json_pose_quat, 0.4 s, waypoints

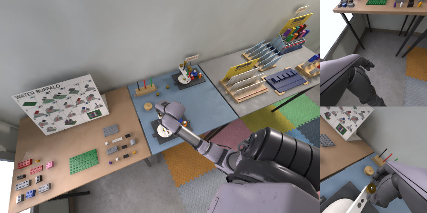R 421 -350 120, 0 -1 -100, 95 -31 0, 25, tips 14 27 124, 22 67 125, 5 67 125, -12 41 57, -28 39 53. L 77 288 52, -41 -34 -84, -86 -17 49, 96, tips 15 12 123, 26 -105 124, 5 -106 125, -16 -106 122, -40 -102 103. Base. Head -53 60. Camera 200 -53 856, 30 -40 -87, -80 -60 0
{"right": {"position": [0.421, -0.350, 0.120], "rotation": [0.004, 0.811, 0.585, -0.003], "gripper": 0.025, "thumb": [0.014, 0.027, 0.124], "index": [0.022, 0.067, 0.125], "middle": [0.005, 0.067, 0.125], "ring": [-0.012, 0.041, 0.057], "little": [-0.028, 0.039, 0.053]}, "left": {"position": [0.077, 0.288, 0.052], "rotation": [0.273, 0.762, -0.584, -0.062], "gripper": 0.096, "thumb": [0.015, 0.012, 0.123], "index": [0.026, -0.105, 0.124], "middle": [0.005, -0.106, 0.125], "ring": [-0.016, -0.106, 0.122], "little": [-0.040, -0.102, 0.103]}, "base": [0.000, 0.000, 0.000], "head": [-0.922, 1.048]}

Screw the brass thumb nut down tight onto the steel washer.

{"right": {"position": [0.421, -0.351, 0.119], "rotation": [0.000, 0.524, 0.851, -0.004]}}
